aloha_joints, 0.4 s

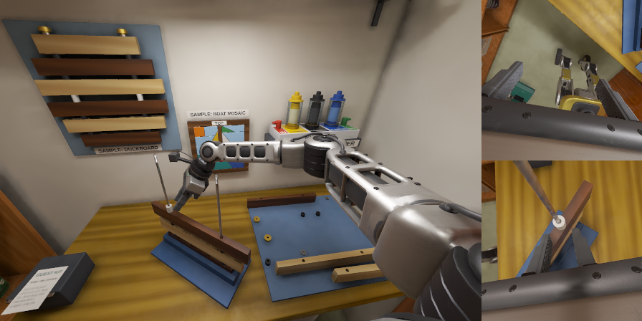R joints 85 36 -94 77 111 -52 -41, 568 -93 203, 18 57 -80, 95 -30 0, 31. L joints 128 55 -89 113 -56 110 -116, 330 220 446, 0 0 -100, 0 -100 0, 110. Torso joints 478. Base. Head -32 29. Camera 117 -48 579, 74 -47 -48, -53 -85 0
[2.226, 0.954, -1.551, 1.968, -0.981, 1.914, -2.017, 1.00, 1.486, 0.635, -1.642, 1.339, 1.943, -0.911, -0.723, 0.28, 0.478, 0.000, 0.000, 0.000, -0.560, 0.500]

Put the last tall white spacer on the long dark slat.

[2.225, 0.954, -1.551, 1.969, -0.982, 1.913, -2.017, 1.00, 1.627, 0.940, -1.687, 1.656, 1.859, -0.898, -0.449, 0.28, 0.479, 0.000, 0.000, 0.000, -0.560, 0.501]
